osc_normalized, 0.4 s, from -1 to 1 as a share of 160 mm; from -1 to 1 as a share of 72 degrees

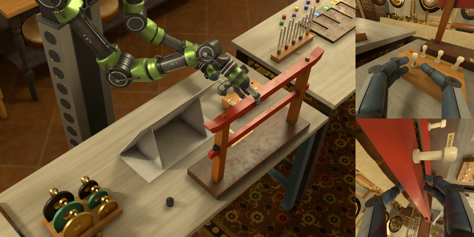R 704 2 367, 46 28 -84, -86 39 -34, 35, tips 0 -26 145, 12 26 147, -12 26 147. L 487 351 78, 94 27 -22, 27 -96 0, 24, tips 0 21 145, 12 -20 146, -12 -20 147. Base. Camera 1161 -1202 1587, -37 58 -72, 84 54 1

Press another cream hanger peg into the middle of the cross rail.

[0.000, 0.000, 0.000, 0.000, 0.000, 0.000, 0.70, 0.000, 0.024, -0.014, 0.000, -0.004, -0.010, 0.000, -0.001, -0.008, 0.131, 0.038, -0.036, 0.000, 0.000, 0.000, 0.77, 0.000, -0.022, 0.000, 0.000, 0.024, 0.000, 0.000, 0.027, -0.001, 0.000, 0.000, 0.000]
